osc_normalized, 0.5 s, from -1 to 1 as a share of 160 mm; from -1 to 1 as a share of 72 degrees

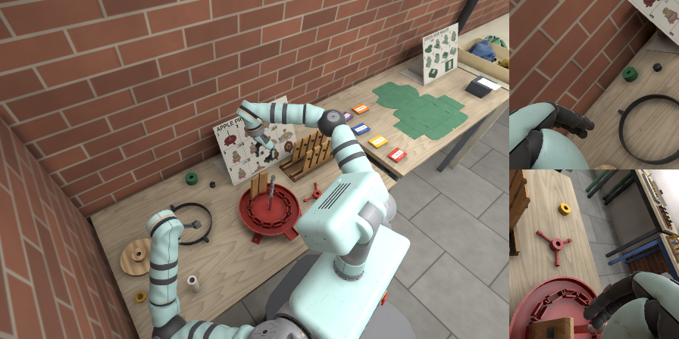R 524 -265 268, 12 17 -98, -94 -30 -17, 25, tips 13 21 105, 17 58 105, 4 58 105. L 528 169 270, -3 -4 -100, -94 34 1, 81, tips 13 10 103, 18 -89 104, 3 -90 105. Base. Camera 63 346 1092, 41 -50 -76, -75 -66 3

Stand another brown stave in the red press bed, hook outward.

[-0.031, -0.934, -0.249, 0.011, -0.155, 0.920, 0.37, 0.000, 0.000, 0.000, 0.000, 0.000, 0.000, 0.000, 0.000, 0.000, -0.001, -0.003, 0.001, 0.000, 0.000, 0.000, -1.00, 0.000, 0.000, 0.000, 0.000, 0.000, 0.000, 0.000, 0.000, 0.000, 0.000, 0.000, 0.000]
